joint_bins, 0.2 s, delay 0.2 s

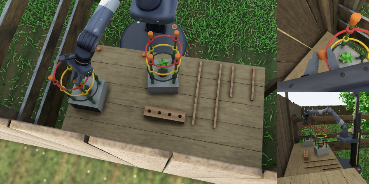R joints 12 47 42 -17 57 -152, 744 -201 1094, 50 -35 -79, -57 -82 0, 22. Torso joints 468. Base. Camera 1077 239 2087, -31 -14 -94, -19 98 -8

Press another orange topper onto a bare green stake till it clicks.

128 128 130 128 126 129 0 128 128 128 128
